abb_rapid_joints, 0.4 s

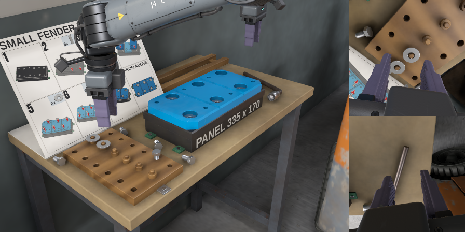R joints -12 26 -13 95 -60 -65 67, 289 -260 112, 0 0 -100, 17 -99 0, 40. L joints -18 9 18 89 -41 -69 -121, 282 369 84, 0 0 -100, -56 83 0, 45. Torso joints 728. Base. Camera -362 831 511, 60 -64 -48, -74 -68 -1
T_ROB_R: MoveAbsJ [-11.8,25.7,-13.1,95.3,-59.6,-64.8,66.6], vmax, fine, tool0;
T_ROB_R: g_MoveTo 39.8;
T_ROB_L: MoveAbsJ [-17.8,8.6,18.1,89.0,-41.4,-69.4,-121.4], vmax, fine, tool0;
T_ROB_L: g_MoveTo 45.1;
Set_torso [727.8];
Set_base [0.0,0.0,0.0];

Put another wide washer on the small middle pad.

T_ROB_R: MoveAbsJ [-11.8,25.6,-13.1,95.3,-59.7,-64.9,66.7], vmax, fine, tool0;
T_ROB_L: MoveAbsJ [-15.7,14.1,12.2,79.2,-36.6,-61.1,-125.3], vmax, fine, tool0;
Set_base [0.0,0.1,0.0];
